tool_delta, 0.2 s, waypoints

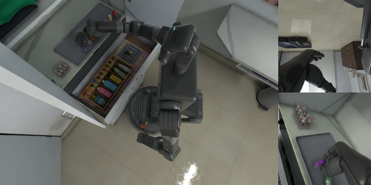R -354 1032 680, 0 100 0, -100 0 -5, 6, tips 15 31 124, 16 60 126, 6 43 74, -10 40 66, -22 39 60. L 327 1259 -12, 94 -34 11, -35 -80 50, 96, tips 15 12 123, 21 -106 124, 4 -106 125, -13 -107 122, -28 -104 102. Base. Camera 1815, 7 95 29, 100 -7 0

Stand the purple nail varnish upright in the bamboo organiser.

R500500499500500500494t500503500i501497500m500500500l500500500 L500500500500500500500
